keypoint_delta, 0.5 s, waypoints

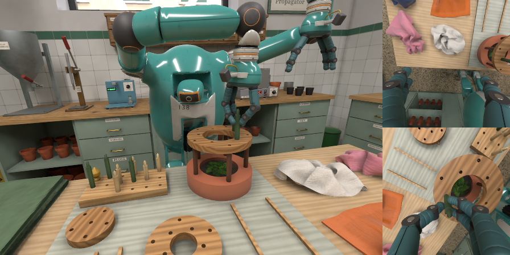R 124 131 475, -5 100 3, -68 -6 73, 4, tips 0 -11 146, 12 11 147, -12 8 147. L 380 3 611, 0 100 0, -98 0 -19, 126, tips 0 75 145, 12 -74 147, -12 -74 147. Base. Camera 1160, -1 30 95, 100 4 0

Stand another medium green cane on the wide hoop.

R500501500511500488489499512t500492500i500507500m500510500 L500500500 B500500500
